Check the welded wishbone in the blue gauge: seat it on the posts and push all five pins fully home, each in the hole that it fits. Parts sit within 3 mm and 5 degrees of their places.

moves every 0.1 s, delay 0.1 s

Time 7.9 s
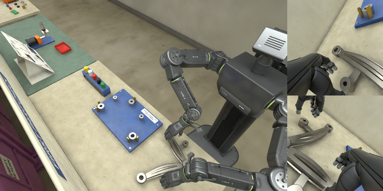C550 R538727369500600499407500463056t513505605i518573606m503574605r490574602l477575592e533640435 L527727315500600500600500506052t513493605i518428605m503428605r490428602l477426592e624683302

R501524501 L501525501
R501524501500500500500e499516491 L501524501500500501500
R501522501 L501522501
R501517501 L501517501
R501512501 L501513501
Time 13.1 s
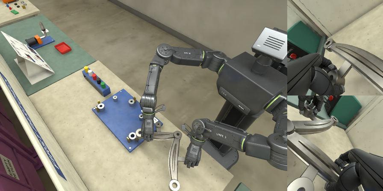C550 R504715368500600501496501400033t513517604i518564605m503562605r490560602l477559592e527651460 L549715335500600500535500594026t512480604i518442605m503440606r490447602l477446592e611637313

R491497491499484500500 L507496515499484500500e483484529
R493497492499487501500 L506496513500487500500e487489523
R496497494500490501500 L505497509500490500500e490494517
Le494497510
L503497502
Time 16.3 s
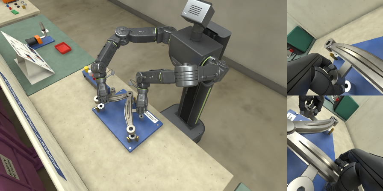C550 R440715431501600500518500402033t513517604i518564605m504562605r490560602l477559592e466659520 L491714409500600499514501599026t513480604i518442605m503441605r490447602l477446592e544629393

hold
hold
hold
hold
hold
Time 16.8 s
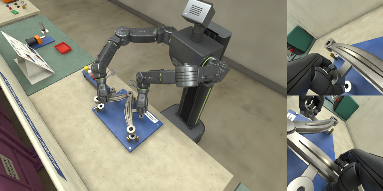C550 R440715431501600500518500402033t513517604i518564605m504562605r490560602l477559592e466659520 L491714409500600499514501599026t513480604i518442605m503441605r490447602l477446592e544629393

R504503500499500501500 L504504499e497500505
R506510499 L505510498498500501500e494498510
R506514499498501501500 L505514498e493501509
R505514500 L505513498498501501500e493504506
R504512500 L504512499e494507503
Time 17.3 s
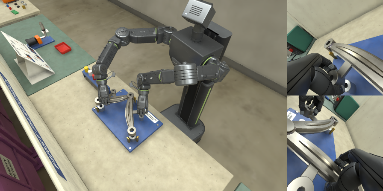C550 R441719431500600499517499402033t513517604i518564605m504562605r490560602l477559592e466661520 L491718409499600498514502599026t513480604i518442605m503441605r490447602l477446592e542629396

R504510500 L503510499e495508501
R503509501 L503509500e495509501
R502508501 L502508500e495509501
R502507501 L502508500e495508501
R502507501 L502508500e495508501
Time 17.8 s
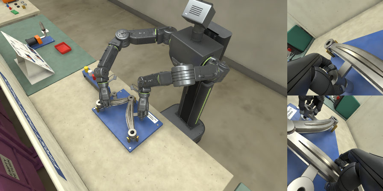C550 R441724430500600498517498401033t513517604i518564605m504562605r490560602l477559592e466664520 L492724408499600497515503599026t513480604i518442605m503441605r490447602l477446592e540632396

Le496506501
hold
hold
R502500501t500516496i499490498m500495498 L502500500t502480494i499512496m500508497
R502499500t500505499i500497499m500498499r500499500 Lt501493499i500504499m500503499
Rt500499500i500501500m500501500r500501500l500501500 L502499500t500501500i500499500m500499500r500499500l500499500
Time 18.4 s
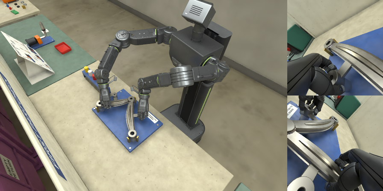C550 R441726431500600498517498401032t513517604i518564605m503561605r490560602l477559592e466664519 L492726408499600497515503599026t513480604i518442605m503441605r490447602l477446592e539633397

Rt500499500i500501500m500501500r500502500l500502500 Lt500501500i500499500m500499500r500498500l500498500
Rt500499500i500502500m500502500r500502500l500503500 Lt500501500i500498500m500498500r500497500l500497500
Rt500498500i500502500m500503500r500503500l500503500 Lt500502500i500498500m500498500r500497500l500497500
Rt500494500i500505500m500506500r500507500l500507500 Lt500506500i500495500m500495500r500493500l500493500
R501498501t500489500i500509500m500510500r500512500l501513500 L502498500t500510500i500490500m500490500r500490500l500485500
R501491501t500492500i500507500 L501491500t500509500i500490500m500491500r500486500
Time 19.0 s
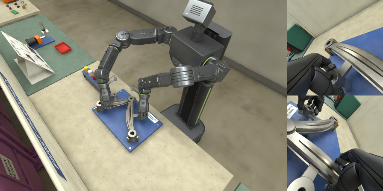C550 R441726431500600498517498401048t513509604i518571605m503569605r490569603l477569593e466665519 L492726408499600497515503599041t513488605i518435606m503433606r490439602l476436592e539633396

R501482501i500502500 L501482500i500494500m500495500r500489500l501492500
R501467501m500501500l500502499 L502467500l500496499
R500456503 L504455498e518468503
R495448511 L510447491e527458503
R490448520500501500500 L517447483500502500500l500499500e536459496
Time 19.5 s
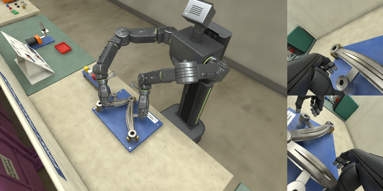C550 R441715431499600498517498401056t513505604i518573605m503574605r490574602l478573592e466661521 L493714408499600497515503599052t513493605i518429606m503428606r490428602l477427591e543627396

R486459527500507499500 L522458477500508499500e542469484
R483474530500514499500 L526473473501516499500e545480474
R479487535500519499500l499503499 L532485465501521499500e553490464
R474495542501521500500e505490534 L538492459501523499500e562500455
R471498550501522500500e506493536 L543495455500523499500e572510452
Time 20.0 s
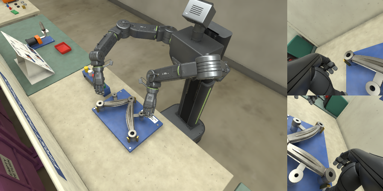C550 R433702444500600498501498400056t513505604i518573605m503574605r490574602l478573592e466653531 L502700397499600498532502595052t513494605i518429606m503428606r490428602l477426592e561614389

R469500554501523500500e508496536 L545496453500523499500e583526448
R468501556500523500500e508499535 L546497453500523499500e593546447
R467502557500523500500e509501531 L546497452501523499500e599564453
R466502557501523500500e509501528 L546498452501523500500e601578467
R466502557501523500500e509502525 L545498452500523500500e595585483
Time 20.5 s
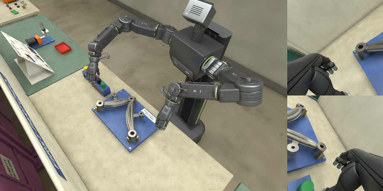C550 R417703469500600498465498406056t513505604i518573605m503574605r490574602l478573592e471651549 L523698375499600500565500576052t513494605i518429606m503428606r490428602l477426592e607633365

R466502557501522500500e508502522 L543499455500522500500e580583499
R466502557501522500500e508502519 L540498459499519499500e564571508
R465502558500523500500e506501515 L532498467499515499500
R465502557501523500500e507501513 L523499476499511499500
R468502554501522500500 L513499487
